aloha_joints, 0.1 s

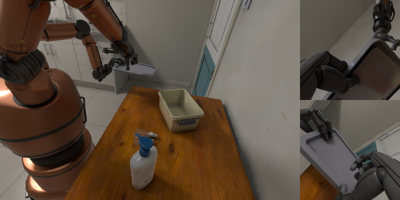R joints 40 22 38 125 19 5 -71, 461 -146 218, 10 10 -99, 78 61 15, 21, tips 13 16 91, 14 62 92, 5 37 62, -8 34 56. L joints 22 76 15 109 -79 -98 -21, 467 -24 185, 61 -79 0, 0 0 -100, 0, tips 13 -33 104, 18 -42 105, 3 -43 104, -10 -42 103. Torso joints 120. Camera 130 -797 537, 48 65 -59, 83 -55 6
[0.392, 1.335, 0.259, 1.907, -1.378, -1.704, -0.374, 0.00, 0.013, -0.033, 0.104, 0.018, -0.042, 0.105, 0.003, -0.043, 0.104, -0.010, -0.042, 0.103, 0.699, 0.381, 0.666, 2.187, 0.334, 0.087, -1.233, 0.26, 0.013, 0.016, 0.091, 0.014, 0.062, 0.092, 0.005, 0.037, 0.062, -0.008, 0.034, 0.056, 0.120]

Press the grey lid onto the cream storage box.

[0.392, 1.336, 0.259, 1.906, -1.379, -1.706, -0.374, 0.00, 0.014, -0.059, 0.090, 0.016, -0.024, 0.095, 0.004, -0.039, 0.102, -0.010, -0.039, 0.101, 0.735, 0.457, 0.696, 2.195, 0.314, 0.016, -1.258, 0.25, 0.013, 0.016, 0.091, 0.014, 0.062, 0.092, 0.005, 0.037, 0.063, -0.008, 0.034, 0.055, 0.120]
